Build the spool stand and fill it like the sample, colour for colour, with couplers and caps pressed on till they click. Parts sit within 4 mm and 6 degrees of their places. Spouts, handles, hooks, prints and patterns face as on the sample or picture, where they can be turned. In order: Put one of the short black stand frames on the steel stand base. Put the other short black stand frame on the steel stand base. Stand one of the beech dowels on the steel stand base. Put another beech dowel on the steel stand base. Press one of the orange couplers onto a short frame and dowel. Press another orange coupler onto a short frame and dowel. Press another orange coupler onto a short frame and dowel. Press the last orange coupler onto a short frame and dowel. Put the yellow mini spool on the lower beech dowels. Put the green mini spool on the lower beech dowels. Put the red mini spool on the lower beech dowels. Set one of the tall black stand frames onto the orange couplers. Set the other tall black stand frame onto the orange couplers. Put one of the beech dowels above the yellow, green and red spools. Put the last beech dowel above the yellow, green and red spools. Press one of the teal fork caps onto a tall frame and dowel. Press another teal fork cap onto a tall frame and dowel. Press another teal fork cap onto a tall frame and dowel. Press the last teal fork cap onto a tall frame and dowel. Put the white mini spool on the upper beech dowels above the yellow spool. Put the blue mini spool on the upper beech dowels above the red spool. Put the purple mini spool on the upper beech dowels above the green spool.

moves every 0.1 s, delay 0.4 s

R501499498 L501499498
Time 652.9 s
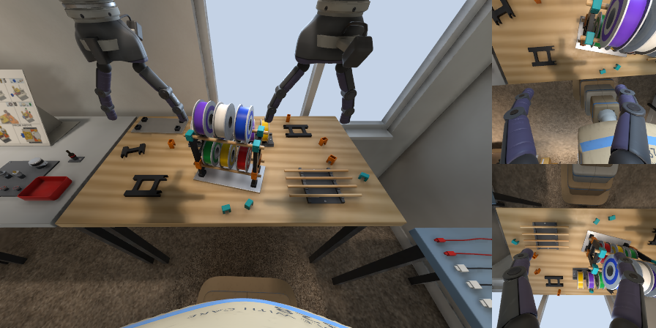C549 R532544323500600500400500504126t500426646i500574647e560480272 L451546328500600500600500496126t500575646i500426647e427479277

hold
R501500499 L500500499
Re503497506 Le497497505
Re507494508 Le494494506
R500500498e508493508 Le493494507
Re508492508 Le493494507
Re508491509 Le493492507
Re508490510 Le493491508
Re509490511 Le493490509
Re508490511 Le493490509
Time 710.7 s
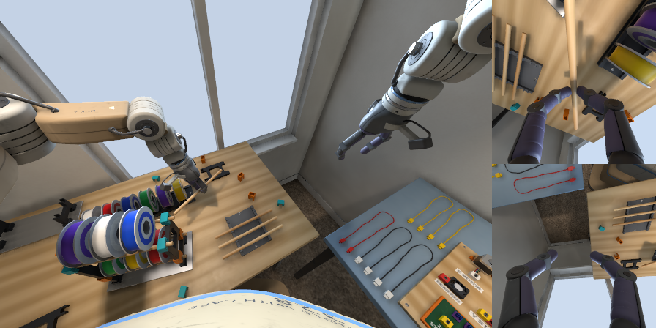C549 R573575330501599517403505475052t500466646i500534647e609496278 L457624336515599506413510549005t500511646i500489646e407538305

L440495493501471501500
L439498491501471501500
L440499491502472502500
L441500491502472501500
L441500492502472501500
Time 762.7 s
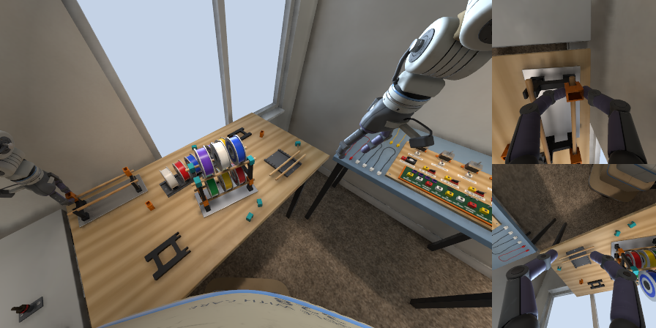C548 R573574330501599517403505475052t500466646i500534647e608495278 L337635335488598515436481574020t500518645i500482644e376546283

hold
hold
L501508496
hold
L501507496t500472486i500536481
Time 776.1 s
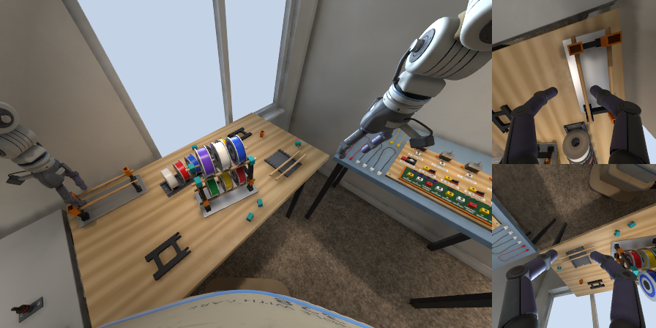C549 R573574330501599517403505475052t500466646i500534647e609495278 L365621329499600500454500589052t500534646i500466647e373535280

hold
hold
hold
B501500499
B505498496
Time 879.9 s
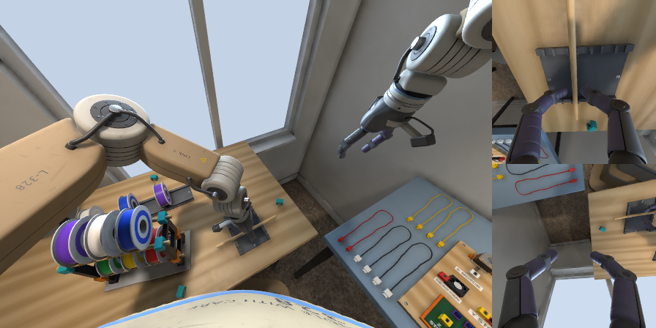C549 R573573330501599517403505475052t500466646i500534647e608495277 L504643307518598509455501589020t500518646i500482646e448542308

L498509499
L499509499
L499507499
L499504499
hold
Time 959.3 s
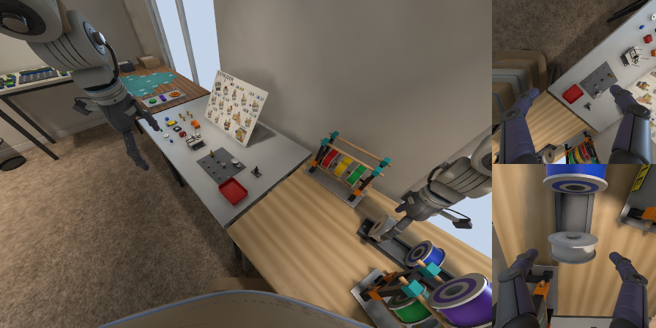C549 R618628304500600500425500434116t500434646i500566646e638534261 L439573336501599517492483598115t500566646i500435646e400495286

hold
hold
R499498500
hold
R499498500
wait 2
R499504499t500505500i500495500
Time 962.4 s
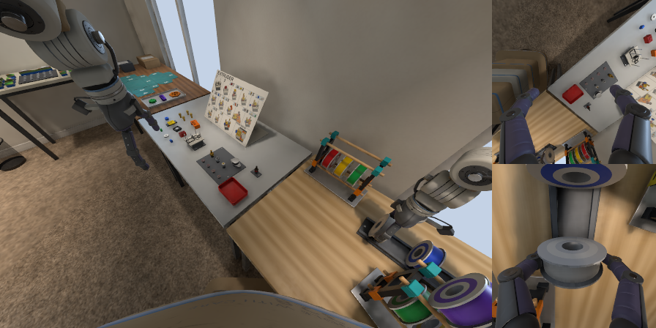C549 R618638305500600500425500434082t500447646i500546646e637539263 L439573336501599517492483598115t500566646i500435646e400495286

R494443516502501495500e491469512
R493441520502501495500e486461515
R491441523502501496500e479452517
R492444526502501495500e475455518
R491446530503501495500e470458519
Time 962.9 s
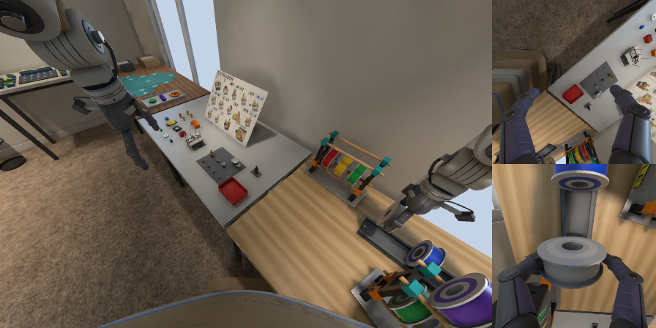C549 R617619309504600503425504434082t500447646i500546646e638533262 L439572336501599517492483598115t500566646i500435646e400495286

R488454536503501495500e464466523
R487461543504501495500e459475529
R484474551505501495500e456487534
R483487555505501495500e452498538
R483500554505500496500e451510539
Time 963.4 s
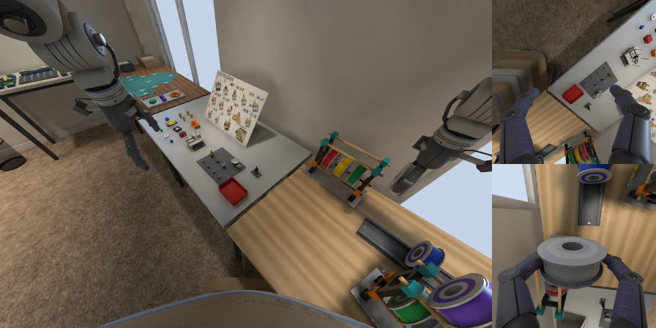C549 R613590324512599507424514436082t500447646i500546646e627510270 L439573336501599517492483598115t500566646i500435646e400495286

R484510552506500496500
R488518540505500496500
R492521527504500497500
R497519513503500498500
R500515503
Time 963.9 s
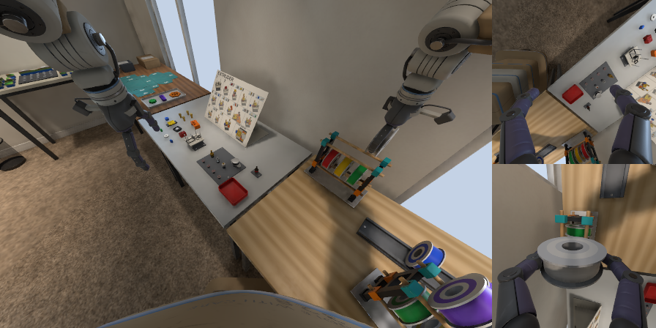C549 R605582353520597514425525439082t500447646i500546646e603504288 L439573336501599517492483598115t500566646i500435646e400495286

R501507499
hold
hold
hold
hold
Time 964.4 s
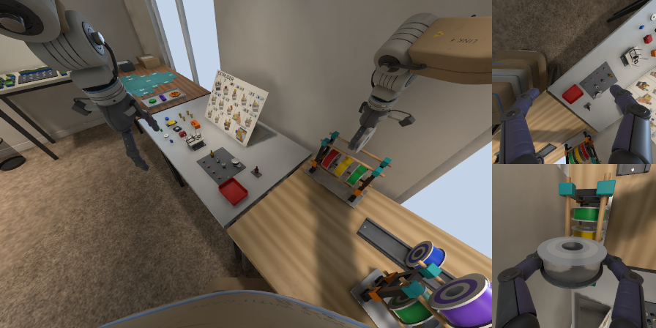C549 R602591364524595518426530440082t500448646i500546646e591514297 L439573336501599517492483598115t500566646i500435646e400495285

R500499497
R501499496
R501499497
hold
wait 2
R499501497501500500500
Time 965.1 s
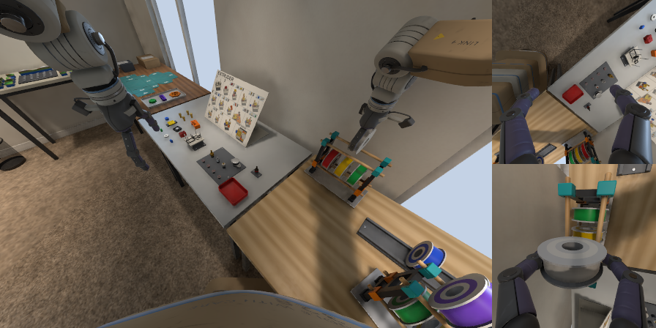C549 R603592364524595519426531440082t500448646i500546646e592514297 L439573336501599517492483598115t500566646i500435646e400495285

R499504496
R500505496
R500505497
R500504498
R500502498
hold
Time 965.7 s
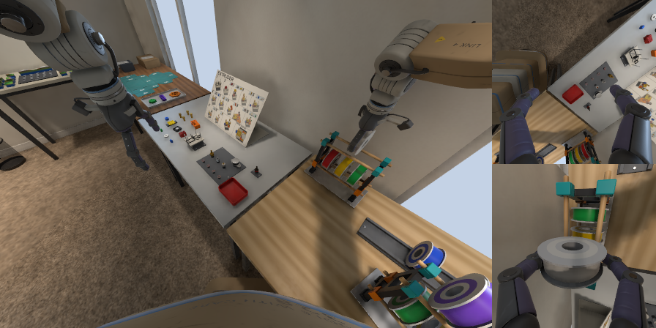C549 R603593363524595519426531440082t500448646i500546646e593515297 L439573336501599517492483598115t500566646i500435646e400495285

hold
hold
Rt500510500i500485499
R500499498500501500500t500499500i500500501
Rt500498500i500502500
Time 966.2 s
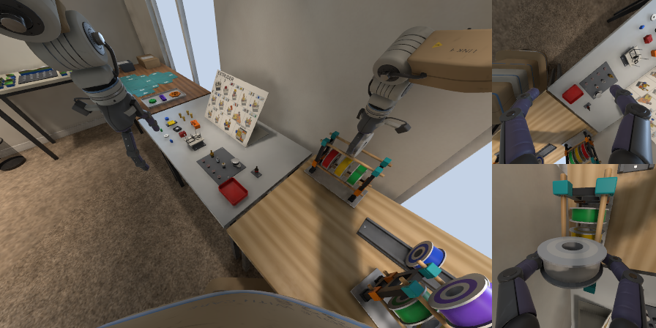C549 R603595363524595519426531440082t500447646i500546646e594516297 L439573336501599517492483598115t500566646i500435646e400495285

R499498498t500496500i500504500
R499494497t500491500i500511500
R497488496t500490500i500514500
R495478493500497501500t500495500i500510500
R491470489499494501500t500500499
R484466480498488502500t500502500
R477467472496483504500
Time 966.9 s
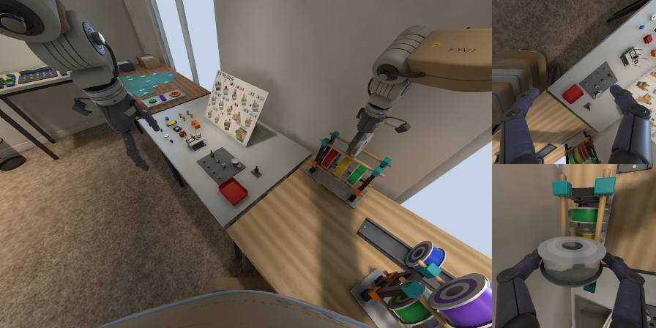C549 R602595363524595519426531441094t500442646i500552647e594515297 L439573336501599517492483598115t500566646i500435646e400495285

R471474465495480505500
R467482461496480504500e514480480
R465488460496481504500e512482480
R466492461496483505500e510488484
R471495467497486505500
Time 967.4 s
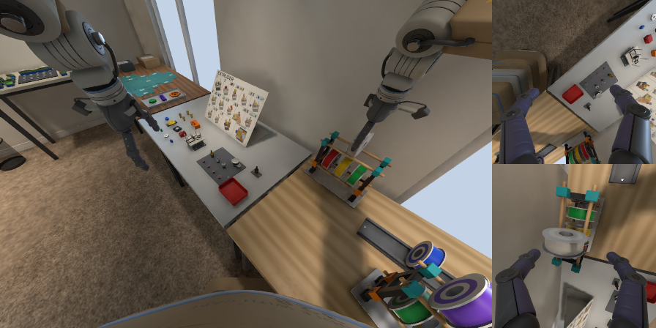C549 R595580356518596520436527428107t500438646i500562647e599504290 L439573336501599517492483598115t500566646i500435646e400495285

R479497475498489503500
R485498482498493502500
R490498488499497502500
R495498494499499501500
hold
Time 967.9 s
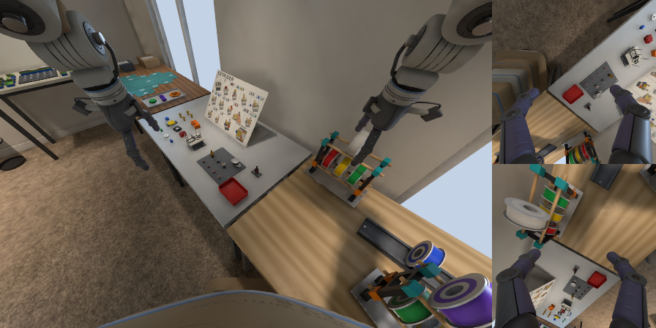C549 R577573336504598519462519410107t500438646i500562647e606496280 L439573336501599517492483598115t500566646i500435646e400495286

R500499498
hold
hold
B498497493
B494491480
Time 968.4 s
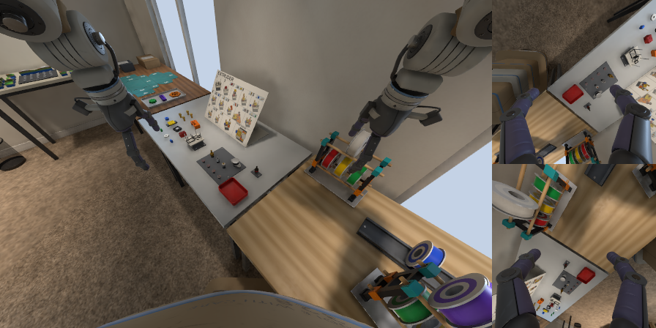C549 R572573331501598518468517407107t500438646i500562647e607495278 L439573336501599517492483598115t500566646i500435646e400495286

B490484465
B487479453
B483474441
B481471435
B479469430
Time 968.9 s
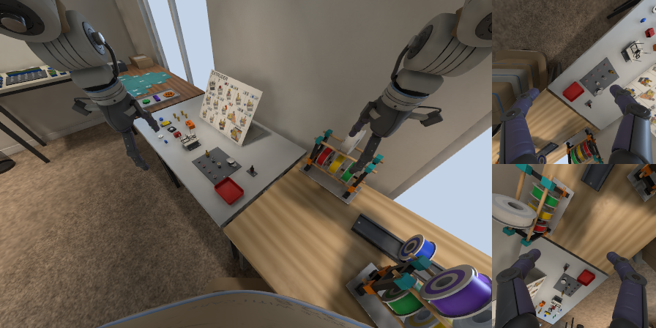C549 R573573331501599517468517407107t500438646i500562647e607495279 L439573336501599517492483598115t500566646i500435646e400495284

B478469429
B478469429
B480471434
B483474442
B487479453
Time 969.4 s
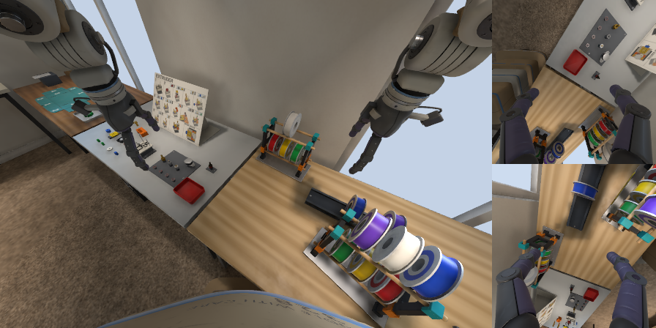C549 R573573331501598517468517407107t500438646i500562647e604495282 L439573336501599517492483598115t500566646i500435646e397495284

B491486467
B494491480
B498495491
B500494489
B500488477
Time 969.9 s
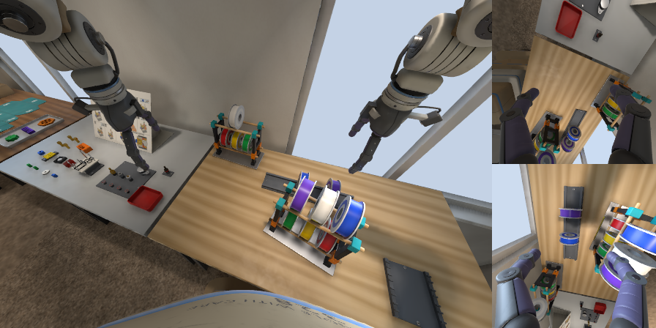C548 R572573331500598517468517407107t500438646i500562647e605495281 L438573336500599517492483598115t500566646i500435646e398495285

B500480463
B499473450
B499468441
B498465434
B498463430
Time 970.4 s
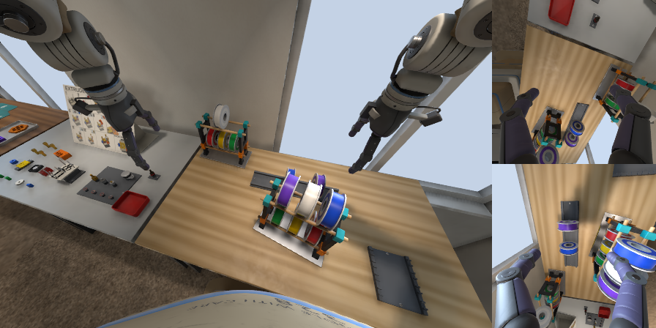C549 R573573331501598517468517407107t500438646i500562647e609495278 L439573336501599517492483598115t500566646i500435646e402495286

B498462428
B498464431
B498465435
B498470445
B499476455
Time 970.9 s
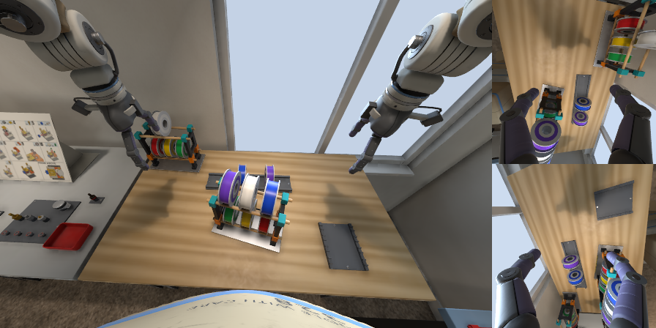C549 R573573331501598517468517407107t500438646i500562647e607495278 L439573336501599517492483598115t500566646i500435646e400495285

B500483467
B500490482
hold
hold
hold
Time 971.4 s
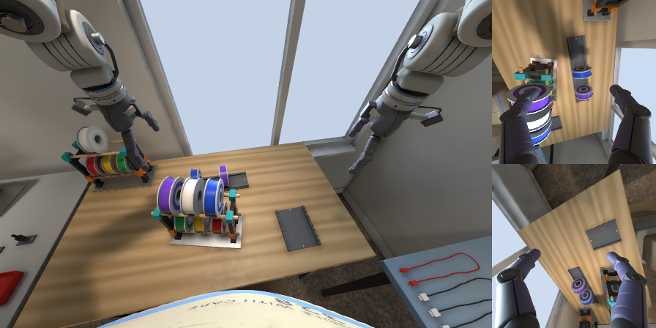C549 R572573331500598517468517407107t500438646i500562647e605495280 L438573336501599517492483598115t500566646i500435646e397495284

hold
hold
L500504502
L498510506
L497519512500499500500
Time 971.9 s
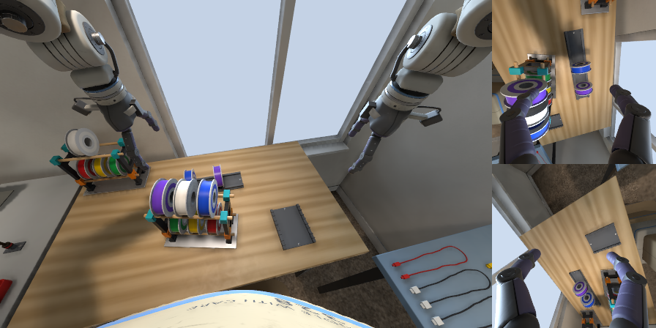C549 R573573331501598517468517407107t500438646i500562647e608495278 L439573336501599517492483598115t500566646i500435646e401495286

L497528518
L499539522500498501500
L501548523500497501500
L506553519500496500500
L509555513501496500500
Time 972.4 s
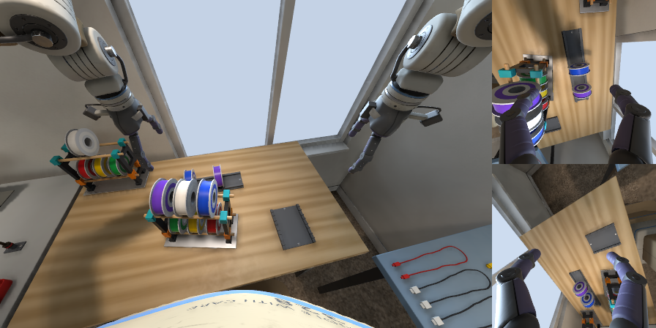C549 R573573331501598517468517407107t500438646i500562647e607495278 L438580341501599517491484598115t500566646i500435646e401498289

L512555508502496501500e519532519
L513552504502495501500
L510544502502496501500
L506535502501497500500
L503524502e504524505
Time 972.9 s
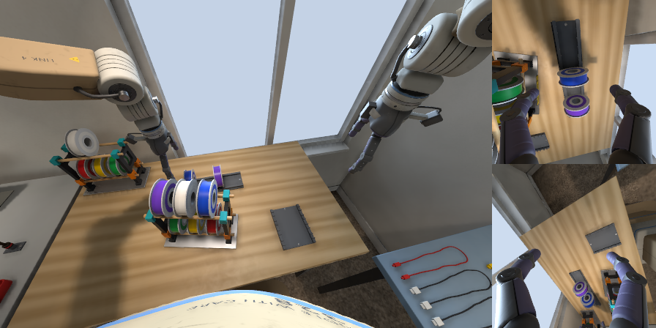C549 R573573331501598517468517407107t500438646i500562647e607495278 L441608351498599515485485598115t500566646i500435646e408514301

L501514501e501519503
L499506499501500500500
hold
hold
hold
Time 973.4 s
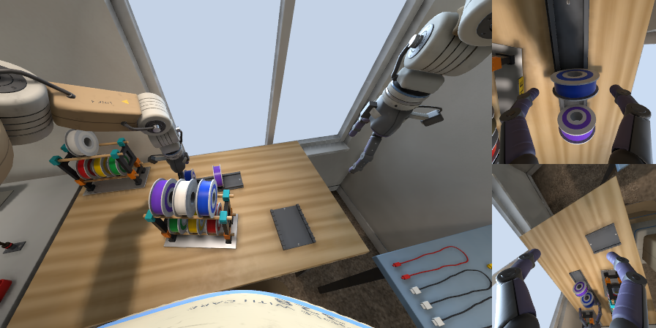C549 R573573331501598517468517407107t500438646i500562647e607495278 L444628353496599516480483597115t500566646i500435646e415529307

L500499499
hold
L500501499t500494500i500506500
L500505501500499500500
L500511502i500506500
L500515502i500506500
L500515502t500499499i500506500
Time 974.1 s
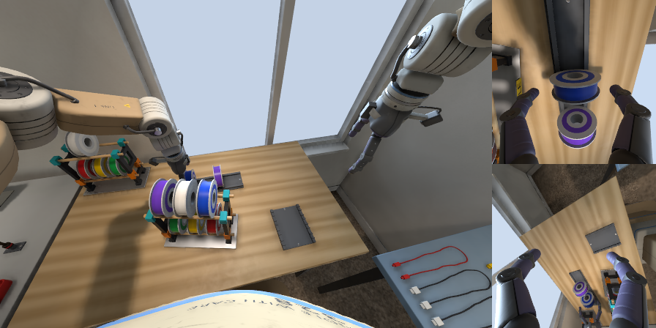C549 R573573331501598517468517407107t500438646i500562647e607495278 L444630353496598517480483596114t500566646i500435646e415532307

L500513501t500498499i500506500
L499509500t500497500i500506500
L499504499t500496500i500506500
L500501499t500496500i500506500
Lt500496500i500506500
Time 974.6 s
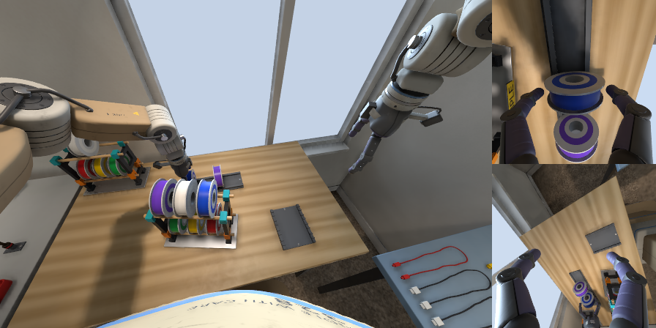C549 R573573331501598517468517407107t500438646i500562647e607495278 L445636355496599517479483596099t500560646i500444646e418536308

Lt500496500i500506500
Lt500498501
Lt500491501i500514500
Lt500484501i500524498
Lt500481500i500527497
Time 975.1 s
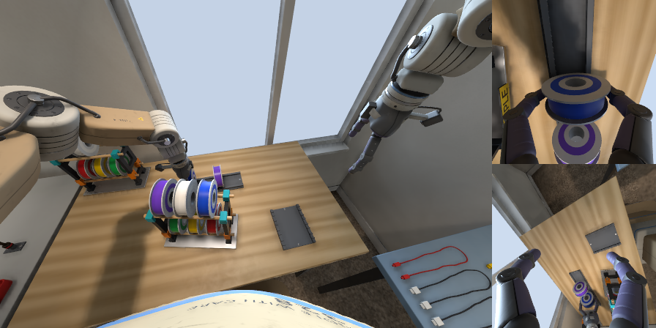C549 R573573331501598517468517407107t500438646i500562647e607495278 L445639355496598517479483596086t500555646i500452646e418539308

Lt500479499i500529496
hold
L499495499
L499490499
L496481498
L489471495501500500500
L478465491502500501500
L465463488503500501500
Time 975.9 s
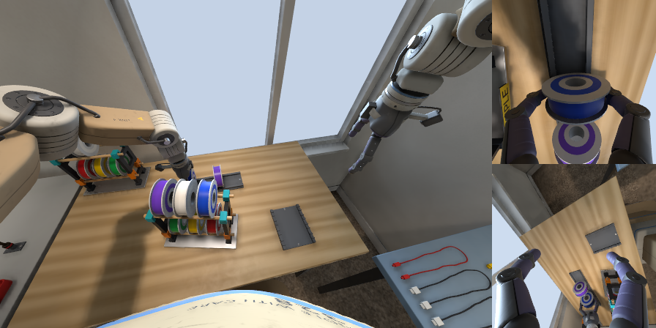C549 R573573331501598517468517407107t500438646i500562647e607495278 L444639355496599517479483596082t500553646i500454646e418538308

L456464487503500501500
L451466485503500501500
L449467484503499502500
L450469484502499502500
L450470484502500502500
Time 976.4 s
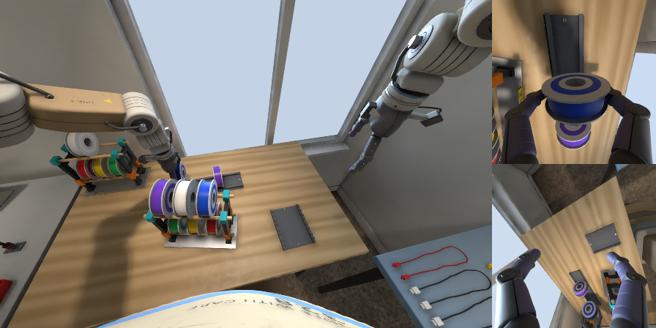C549 R573573331501598517468517407107t500438646i500562647e607495278 L433622352495598521479479595082t500552646i500454647e401525301

L449470484503500502500
L449470485503499502500
L448470485503499502500
L449471486503500502500
L449471487503500502500
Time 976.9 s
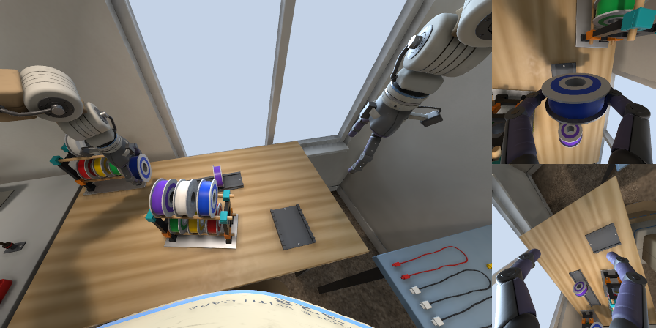C549 R573573331501598517468517407107t500438646i500562647e608495278 L407607345493596526479473594082t500552646i500454647e383519286

L449471488503499502500
L448471491503499502500
L448473496503500502500
L448476503504500502500
L453482514504501502500
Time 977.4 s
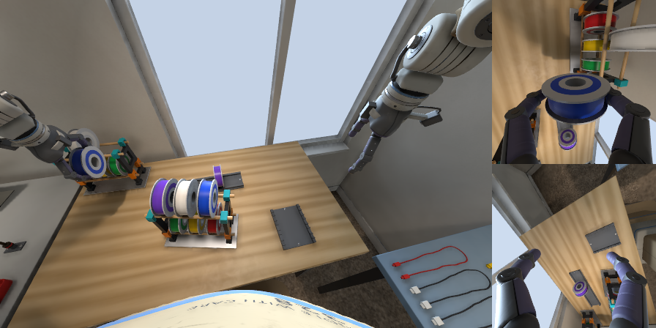C549 R573573331501598517468517407107t500438646i500562647e608495278 L379591338491594532480467592082t500552646i500454647e368520266

L464491527504502502500
L475500539505502502500
L485508548506503501500
L495516545505503501500
L501520533503502501500
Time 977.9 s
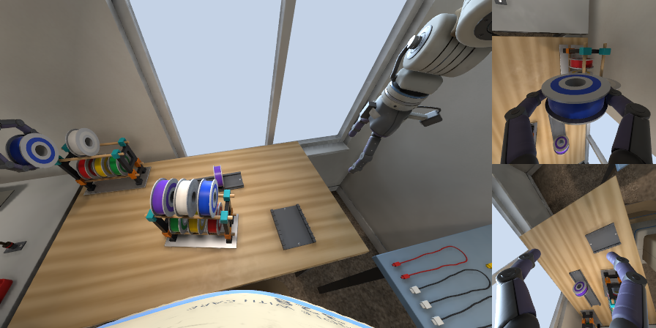C548 R573573331501598517468517407107t500438646i500562647e608495279 L351579339491592538481461590082t500552646i500454647e366521261

L503519520503501500500
L503515510
L503509503
L503503500
hold
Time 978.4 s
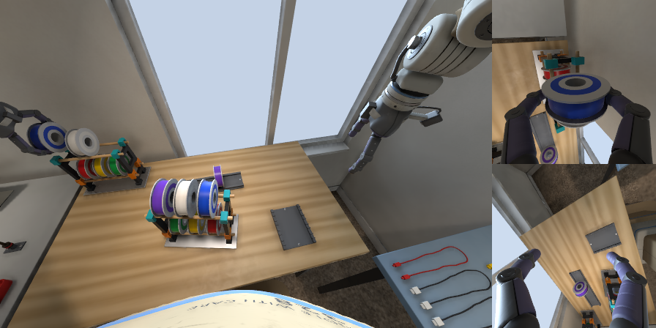C549 R573573331501598517468517407107t500438646i500562647e608495278 L343586360493589544485455588082t500552646i500454647e377522280

hold
hold
hold
L502497498
L503497498
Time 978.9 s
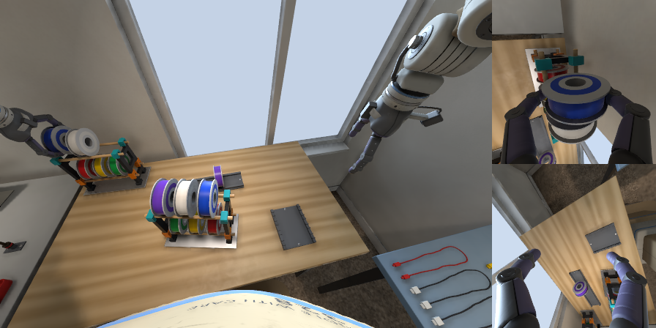C549 R573573331501598517468517407107t500438646i500562647e608495278 L343592363493588546485453587082t500552646i500454647e377525282

L504497498
L503497498
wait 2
L502502498
L503505497500501501500
L503506497
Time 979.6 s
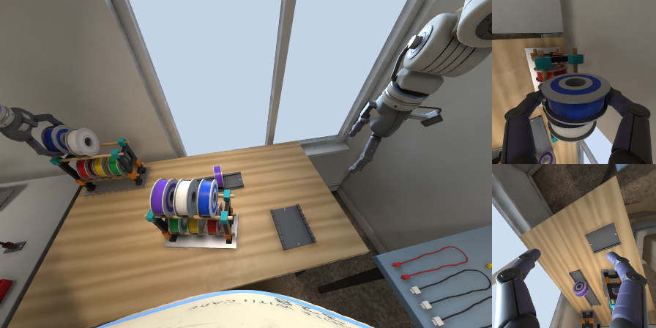C549 R573573331501598517468517407107t500438646i500562647e608495278 L344591363493588546485453587082t500552646i500454647e377525282

L501505497
L501503498
L502501498
hold
hold
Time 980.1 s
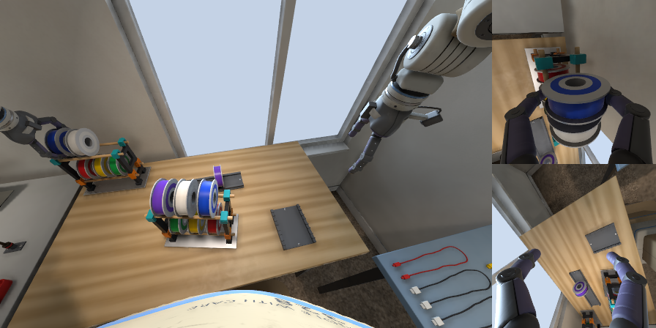C549 R573573331501598517468517407107t500438646i500562647e608495278 L344594363493588546487453587082t500552646i500454647e376526281

hold
L501498498500499500500t500490500i500515499
Lt500501500i500501500
Lt500502500i500498500
L502496498t500504500i500496500
L502492496t500509500i500489500
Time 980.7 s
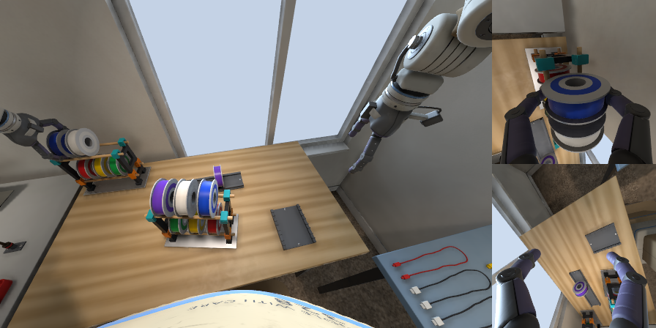C549 R573573331501598517468517407107t500438646i500562647e608495278 L344595363493588546487453587082t500552646i500454647e376527281

L503487493t500514499i500480499
L509481489t500509500i500485500
L517476488t500503500i500493500
L533476492
L548482496
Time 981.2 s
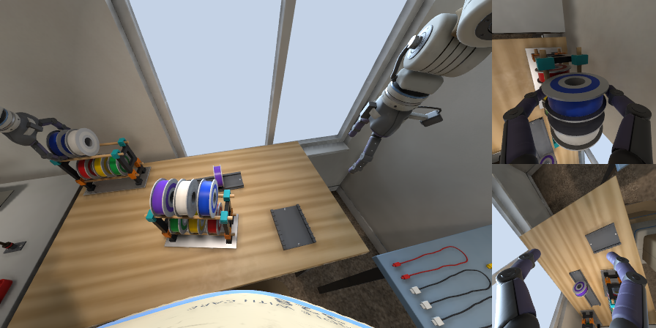C549 R573573331501598517468517407107t500438646i500562647e608495278 L344594362492588546486453587099t500561646i500445647e375526279

L557490499
L559499500499500499500
L560507499498500499500
L559512498498500499500
L559515498498500499500
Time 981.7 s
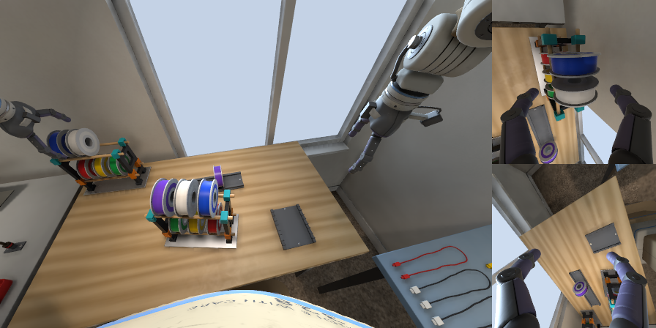C549 R573573331501598517468517407107t500438646i500562647e608495278 L358584359492588547486453587116t500566646i500434647e371522273

L557516497498500499500
L556518497498500499500
L556518497498499499500
L556519496497499499500
L557520496
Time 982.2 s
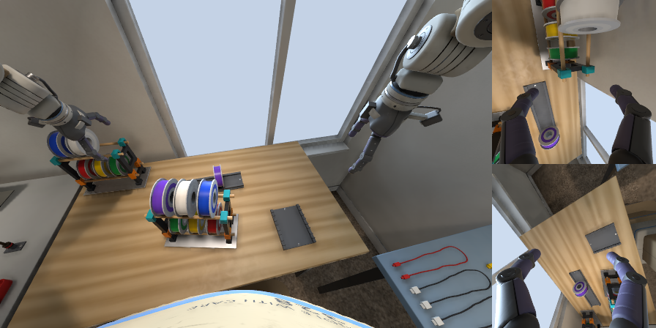C549 R573573331501598517468517407107t500438646i500562647e608495278 L390589359492589544485455588116t500566646i500434647e375521279

L557520497498500499500e536504528
L556519497498499499500e541504527
L555519496498499499500e543508525
L555520496498500499500e545510522
L554521497498500499500e547514519
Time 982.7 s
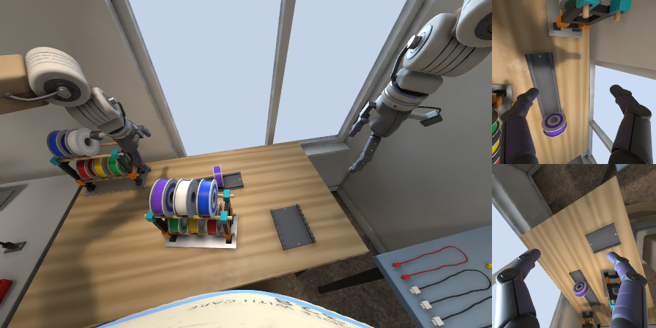C549 R573573331501598517468517407107t500438646i500562647e608495278 L420600357492591541484459590116t500566646i500434647e389523293

L554522498498499499500e551517516
L551523499498499499500
L546525499498499499500
L536525501
L522522503
